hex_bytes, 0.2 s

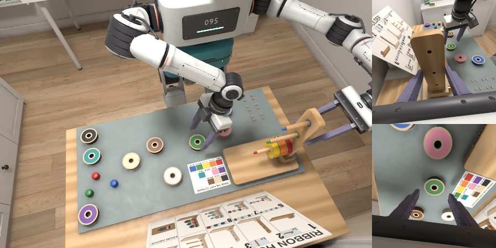R 43 722 345, -31 94 -15, 41 -1 -91, 79. L 363 603 303, -79 57 -21, -25 0 97, 60. Base. Camera 799, -1 88 48, 100 1 0

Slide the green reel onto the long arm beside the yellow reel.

81D7FB8628008008006198008008008008008009C5800800800
